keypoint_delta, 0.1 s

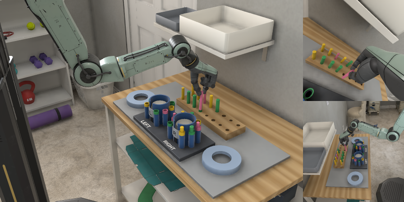R 186 686 1240, 0 100 0, 89 0 46, 0, tips 19 44 148, 22 69 150, 8 52 78, -13 50 70. Base. Camera 857, -2 51 86, 100 4 0

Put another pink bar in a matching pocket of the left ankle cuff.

R454473489499500501499500500t503512497i502487496m500501498r500500498 B500500500
